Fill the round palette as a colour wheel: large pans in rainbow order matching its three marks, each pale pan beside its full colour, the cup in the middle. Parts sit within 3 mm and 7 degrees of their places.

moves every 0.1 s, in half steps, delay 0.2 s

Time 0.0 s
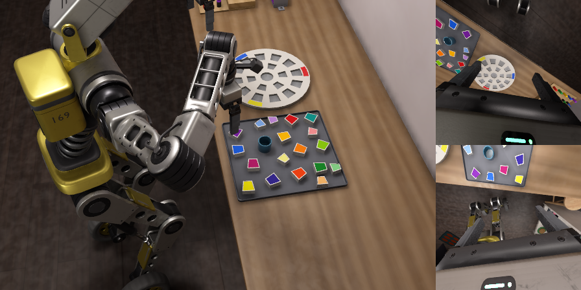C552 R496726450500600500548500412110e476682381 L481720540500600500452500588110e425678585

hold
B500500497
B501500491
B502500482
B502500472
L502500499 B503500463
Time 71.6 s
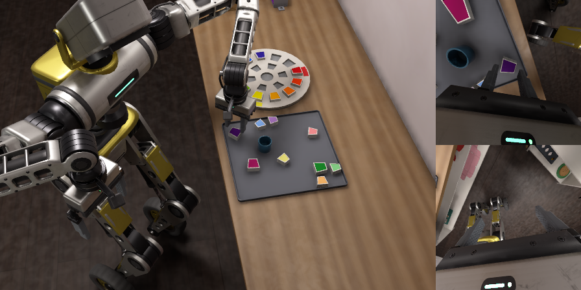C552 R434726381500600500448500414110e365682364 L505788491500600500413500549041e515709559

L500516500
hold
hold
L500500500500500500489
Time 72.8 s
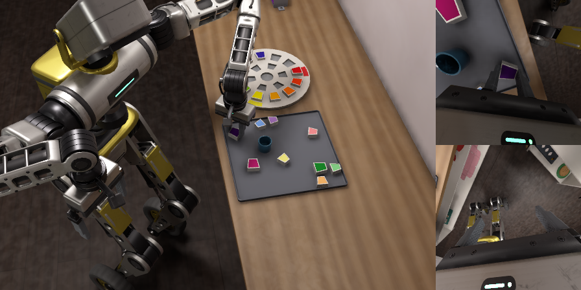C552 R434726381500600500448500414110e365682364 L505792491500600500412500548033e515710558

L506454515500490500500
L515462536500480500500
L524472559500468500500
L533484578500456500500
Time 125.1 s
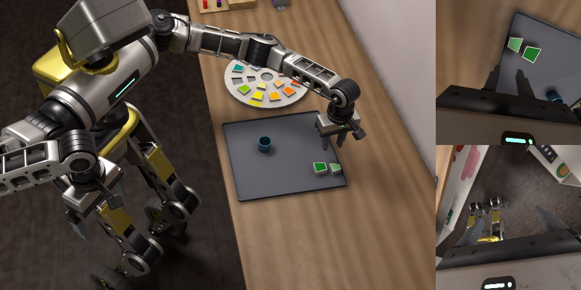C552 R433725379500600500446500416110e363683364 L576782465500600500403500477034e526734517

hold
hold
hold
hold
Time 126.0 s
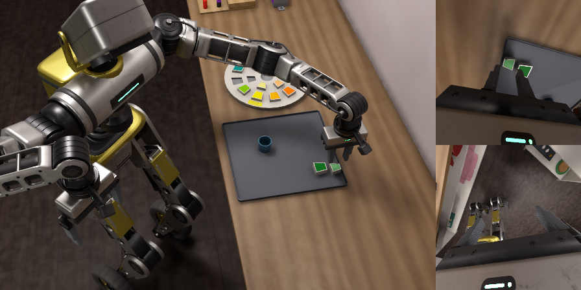C552 R431726377500600500443500418110e361683365 L577782457500600500402500481034e530734511

L433500430500524500500
L420500415500530500500
L415500409500532500500
L417500412500530500500
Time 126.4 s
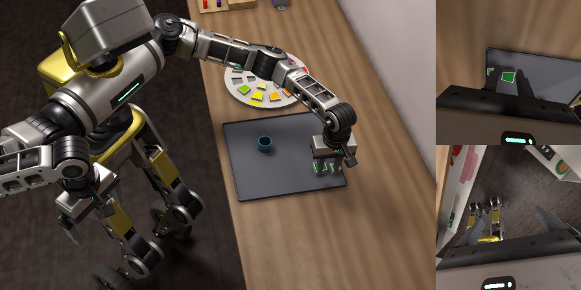C552 R431726377500600500442500418110e361683365 L565782444500600500400500497034e528736505

L427500422501526502500
L445500443500520503500
L464500462498514501500
L482500479
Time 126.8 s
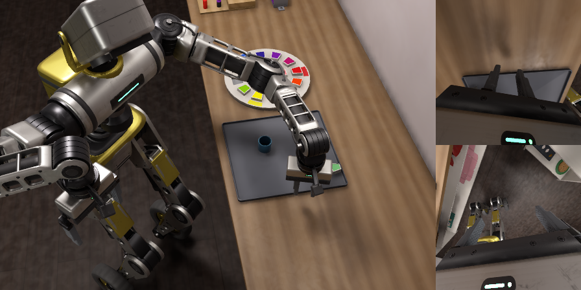C552 R431726377500600500442500418110e361683365 L547782426500600500402500519034e525737493

L495498494500502500500
L500500500
hold
hold
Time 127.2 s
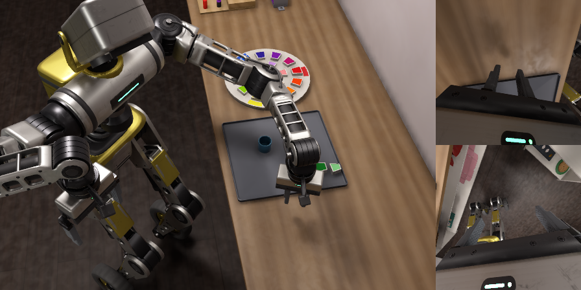C552 R431726377500600500443500418110e361683365 L544782422500600500403500524034e525736491

hold
B502500496
B510500484
B520499468
R500502497 L499502496 B529499453
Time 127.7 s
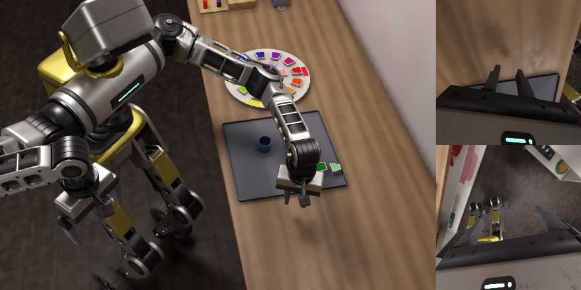C552 R430725376500600500441500419110e360683365 L544782419500600500403500526034e526737488

L499500496 B535498442
B539498436
B540498435
B538498438
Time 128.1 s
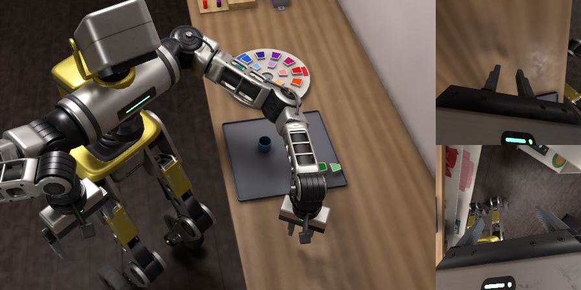C552 R424726365500600500428500430110e353683367 L544782388500600500409500542034e538736459

L500500500 B532498447
B524499459
B515499475
hold
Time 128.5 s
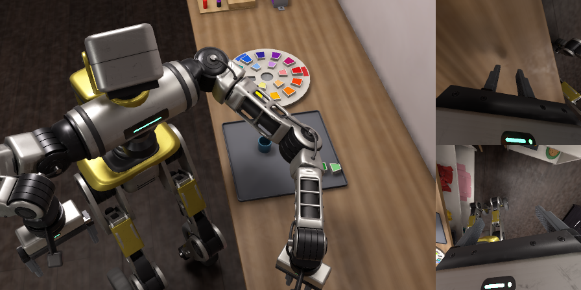C552 R417726356500600500418500443110e347683369 L538782358500600500417500556034e544736430

R501498502 L502500503 B500500506
R501498502 B499500518
B500500529
L501500502 B500500539
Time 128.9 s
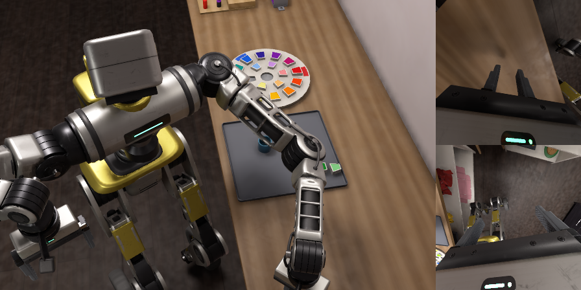C552 R419725355500600500418500443110e349682367 L540782358500600500417500556034e546736430

R502500499 B500500548
L501500502 B501500556
B501500563
B500500569
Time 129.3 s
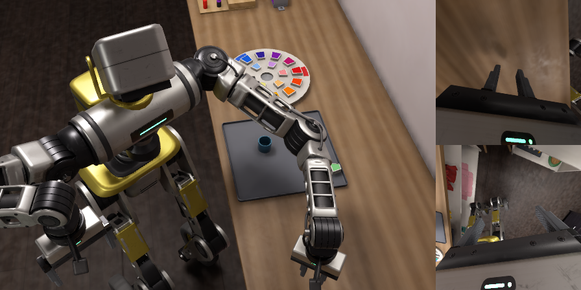C552 R433725353500600500427500432110e362682355 L553782374500600500410500543034e548736446

R501500502 L500500503 B500500574
B500500576
B500500576
B500500575
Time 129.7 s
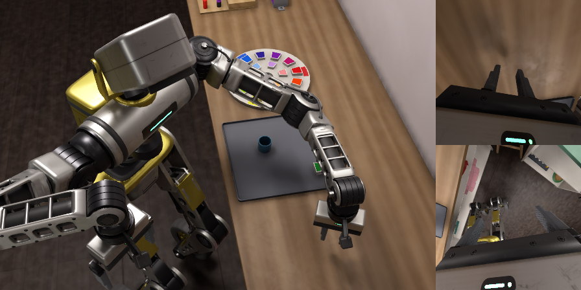C552 R456725354500600500444500417110e386682341 L568782402500600500402500522034e547737471

B500500573
B500500569
B500500563
B500500555
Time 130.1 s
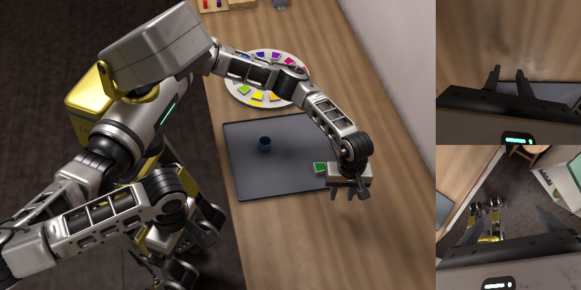C552 R478725361500600500464500407110e413682332 L576782433500600500400500499034e540737495

B500500546
R499500498 L500500497 B500500537
B500500527
B500500515
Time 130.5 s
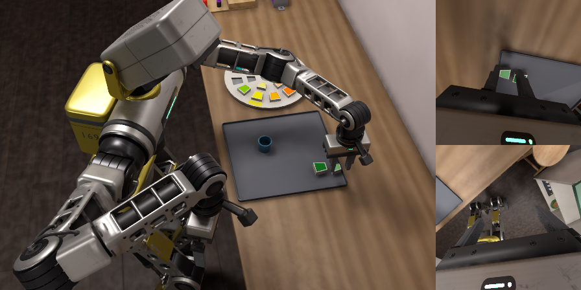C552 R492725368500600500479500402110e431682330 L578782453500600500401500484034e533737509

R497500500 L500498497
hold
L499500498
hold
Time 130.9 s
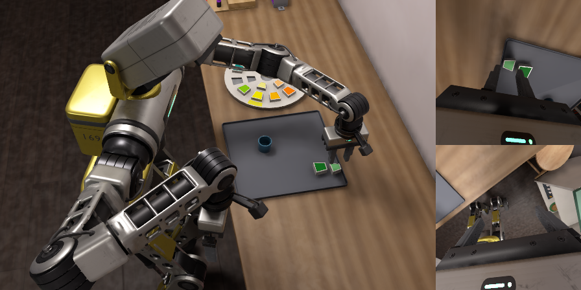C552 R493725369500600500481500402110e434682329 L578782456500600500402500482034e532736511

hold
hold
L500516500500500500495
L499532498
L499534498
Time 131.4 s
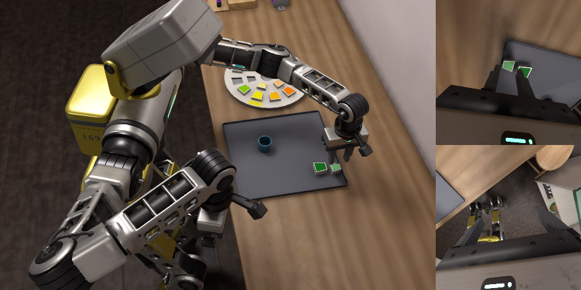C552 R493725369500600500481500402110e434682329 L578783456500600500402500482029e532737511

L500524500
L500512500
hold
hold
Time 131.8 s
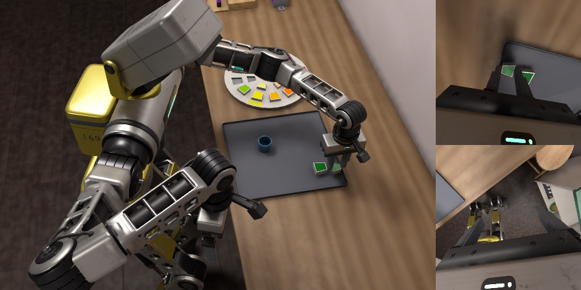C552 R493725369500600500481500402110e434682329 L577789456500600500402500482029e531739511

hold
L501502502
L501506502
L500510500
L500510500
L500510500
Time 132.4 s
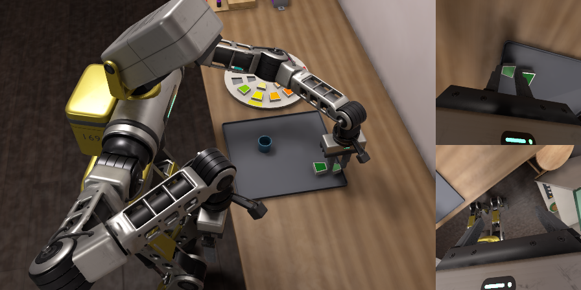C552 R493725369500600500481500402110e434682329 L578790456500600500402500482029e531740511

L500510500
hold
L500504500
L500502500500500500494
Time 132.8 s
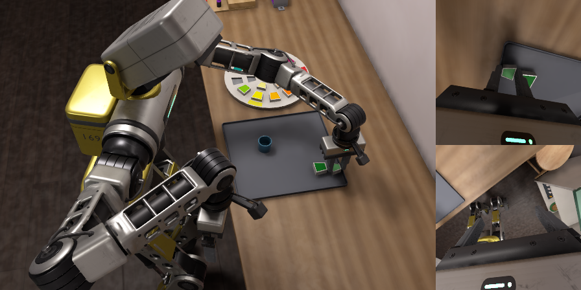C552 R493725369500600500481500402110e434682329 L578792456500600500402500482029e531740511

hold
hold
hold
hold
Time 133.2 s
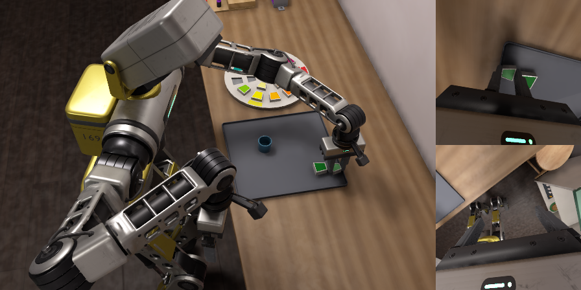C552 R493725369500600500481500402110e434682329 L578792456500600500402500482026e530740511

L500500500500500500496
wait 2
L500478500
L498458504
L490454517
L479460533
L466472555
